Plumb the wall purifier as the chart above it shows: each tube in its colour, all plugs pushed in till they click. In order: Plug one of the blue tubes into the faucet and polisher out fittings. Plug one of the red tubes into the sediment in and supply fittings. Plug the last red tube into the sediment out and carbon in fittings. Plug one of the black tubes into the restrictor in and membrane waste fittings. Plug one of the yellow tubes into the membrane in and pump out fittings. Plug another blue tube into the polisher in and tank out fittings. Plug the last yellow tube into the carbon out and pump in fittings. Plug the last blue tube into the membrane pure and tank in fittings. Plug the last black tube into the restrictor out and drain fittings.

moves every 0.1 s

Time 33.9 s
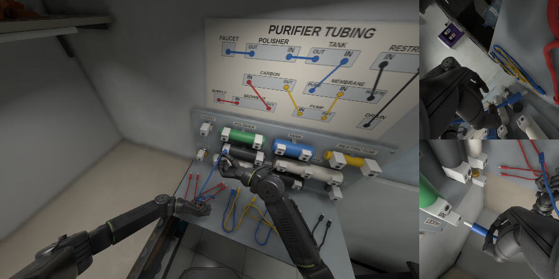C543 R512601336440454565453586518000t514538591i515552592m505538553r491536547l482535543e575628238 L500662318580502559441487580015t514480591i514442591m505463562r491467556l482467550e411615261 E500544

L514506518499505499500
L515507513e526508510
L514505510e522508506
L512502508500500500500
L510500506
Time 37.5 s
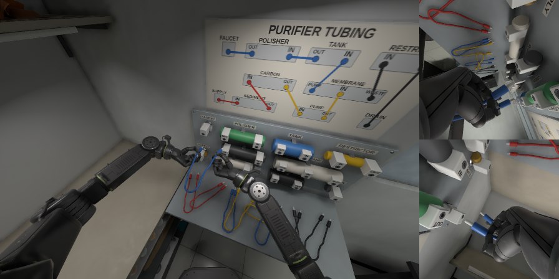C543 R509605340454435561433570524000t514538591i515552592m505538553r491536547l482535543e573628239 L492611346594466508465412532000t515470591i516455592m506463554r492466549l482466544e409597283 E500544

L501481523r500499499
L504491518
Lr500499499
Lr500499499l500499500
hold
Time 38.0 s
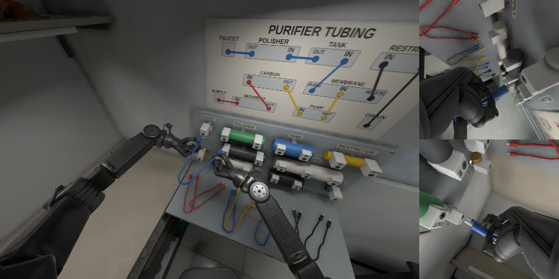C543 R509605340454435561433570524000t514538591i515552592m505538553r491536547l482535543e572629239 L492605353595468498469407521000t515470591i516455592m506462553r492465547l482465543e413594289 E500544

Lr499499500
hold
hold
L500501503505499499500
L499502507509498497500
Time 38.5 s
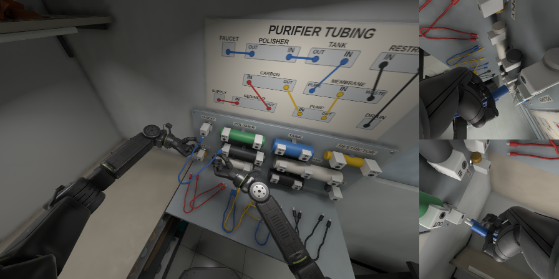C543 R509605340454435561433570524000t514538591i515552592m505538553r491536547l482535543e572629239 L492605354595467498468407518000t515470591i516455592m506462553r491464547l481465543e413594289 E500544

L500502508510497497500
L500502508508498497500
L502500507
L502500506
L503499506
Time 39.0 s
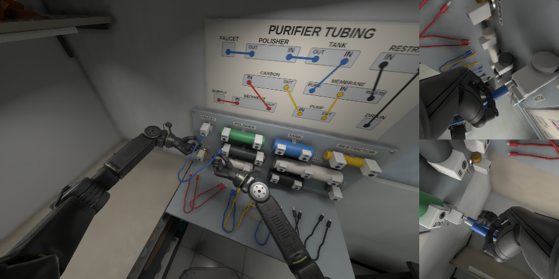C543 R509605340454435561433570524000t514538591i515552592m505538553r491536547l482535543e572629239 L492606358593465497465407510000t515470591i516455592m506462553r491464547l481465543e416595289 E500544

L503499505
L502499503
hold
L501499501500499500500t502481488i504518487
Lt503479486i505520484
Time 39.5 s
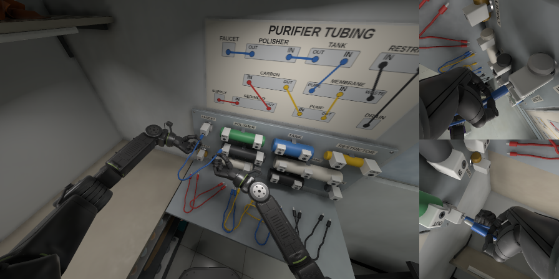C543 R509605341454435560433570524000t514538591i515552592m505538553r491536547l482535543e573629239 L493606359593465497465407509000t515470591i516455592m506462553r491464547l481465543e417595291 E500544

Lt504476483i506522481
L501500500t504474480i506524478
L501500500498500501500t505471476i507526474
L501500501494499502500
L501500503492497505500
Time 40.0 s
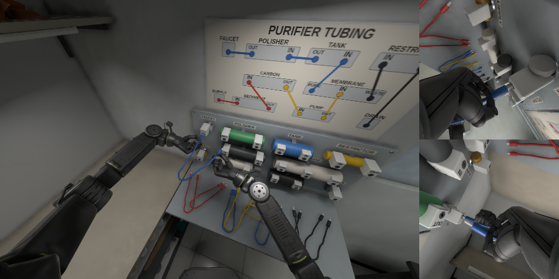C543 R509605341454435560433570524000t514538591i515552592m505538553r491536547l482535543e573629240 L493606359594466499466407512000t515468590i516454591m506462553r491464547l481465543e417594291 E500544

L502499506492495508500
L504499509494492510500
L505499510497490512500
L504499511498491508500
L504499513497496499500
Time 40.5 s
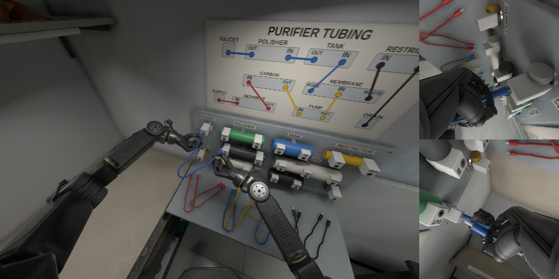C543 R509605341454435560433570525000t514538591i515552592m505538553r491536547l482535543e573629242 L494606363597478511476404515000t514467590i516453591m506462553r491464547l481465543e415591294 E500544

L504500514498500496500
L504501513500501501500
L502502511
L503503512499500498500
L503503512497500494500t506475477
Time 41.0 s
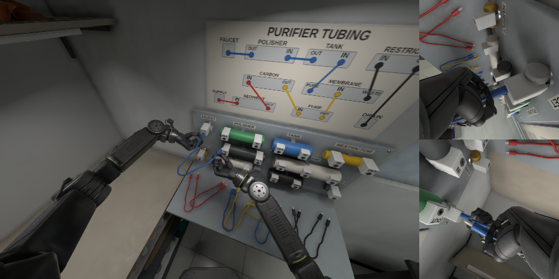C543 R509605342454435560433570525000t514538591i515552592m505538553r491536547l482535543e573629242 L495606365596475510474405516000t514466590i515452591m506462553r491464547l481465543e417591296 E500544

L504503512497500494500
hold
L503503512
hold
hold
R505503513 L502502506t505477481i507527479m500500501
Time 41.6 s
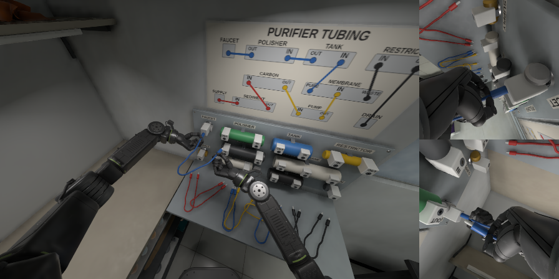C543 R509605342454435560433570525000t514538591i515552592m505538553r491536547l482535543e573629243 L495606365595472510470406518000t514466590i515453591m506462553r491464547l481465543e419593296 E500544

R507503520 L498502499t503488492i503514491m500501504r500500502l501502502
R509502525 L487505495t501505500i500496499m500501507r501502507l501502505
R508501522 L474508489t500512501i499489501m500499506r500501505l501502506e476502484
R505499513 L461512476501501501500t500514501i498487501m500502504l500501505e466502475
R502498504 L455514460502501502500i498491501m500500504r500500502e457502465
